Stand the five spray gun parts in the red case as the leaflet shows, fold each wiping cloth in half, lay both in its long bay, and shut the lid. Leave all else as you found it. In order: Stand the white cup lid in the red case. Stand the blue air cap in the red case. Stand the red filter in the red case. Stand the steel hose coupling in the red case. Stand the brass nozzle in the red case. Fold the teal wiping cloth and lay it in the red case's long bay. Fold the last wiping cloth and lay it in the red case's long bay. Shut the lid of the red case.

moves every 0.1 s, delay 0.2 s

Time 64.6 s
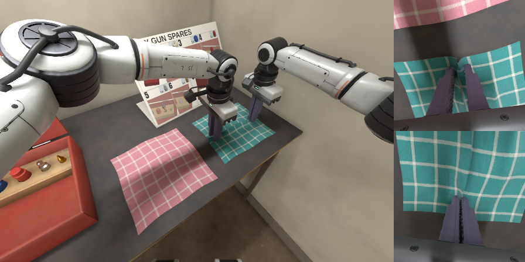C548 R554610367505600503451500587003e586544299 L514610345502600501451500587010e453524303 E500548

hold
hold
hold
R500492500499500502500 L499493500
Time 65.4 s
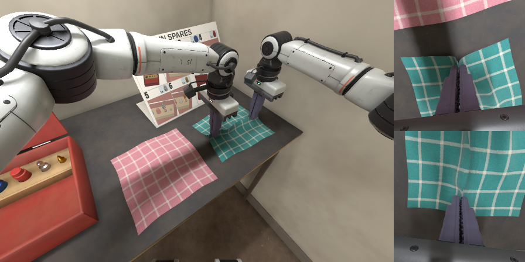C548 R554604367502600501451500587003e587540300 L514604345501600501451500587003e453521302 E500548

R499460499 L498460499
R494460495500501500500 L492460497500502500500
R487463491500503500500 L485463496500504500500
R478471484500506500500 L476471493499506500500e474478495
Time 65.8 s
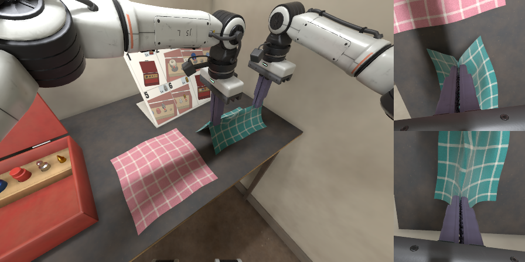C548 R553590367502600501452500588003e586534300 L513590344501600501451500587003e452515301 E500548

R471480479500508500500 L468480490499508500500
R468486476499509500500 L465486489499509500500
R467489475499509500500e495492501 L464489489499509501500
R466489475500509501500e496486500 L464489490500509501500
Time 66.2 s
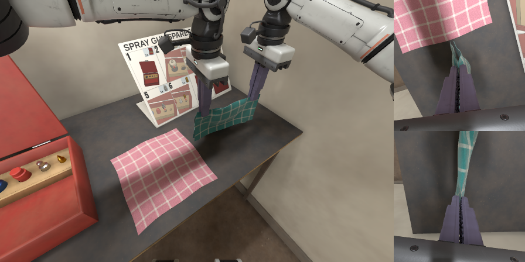C548 R543578359502600502460499592003e585529300 L502578341502600501460500592003e441506299 E500548

R467489475500509501500e493486501 L464489489500509501500
R466489475499509501500e489488502 L464488489499509501500
R467489476499509501500e487484502 L464489489499509500500
R467488476499509500500e486484501 L465489490499509500500
